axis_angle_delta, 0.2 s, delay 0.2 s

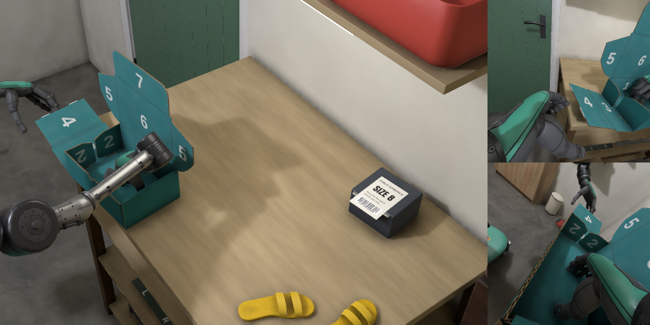R 572 -53 817, 1 1 -100, -7 100 1, 67, tips 16 5 124, 21 88 126, 5 87 125, -13 89 122, -28 91 109. L 481 280 851, 16 -69 -70, -98 -18 -5, 84, tips 15 2 124, 21 -97 125, 4 -96 125, -12 -98 122, -27 -94 107. Base. Camera 142 -1145 1978, 41 60 -68, 83 -56 0

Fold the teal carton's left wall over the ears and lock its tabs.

right position: -0.1 -0.1 -1.3; rotation: -0.95 0.32 -0.05 1.5; gripper: 7.3; thumb: -0.2 -0.1 0.1; index: 0.1 0.2 0.0; middle: -0.2 0.6 0.2; ring: 0.0 0.0 0.0; little: 0.0 0.0 0.0
left position: 2.2 -3.8 0.4; rotation: 0.66 -0.73 0.17 2.6; gripper: 4.9; thumb: 0.1 -2.6 -0.1; index: 0.0 1.8 0.0; middle: 0.0 1.3 0.0; ring: 0.0 1.5 0.0; little: -0.1 0.8 0.2
base: 0.0 0.0 0.0
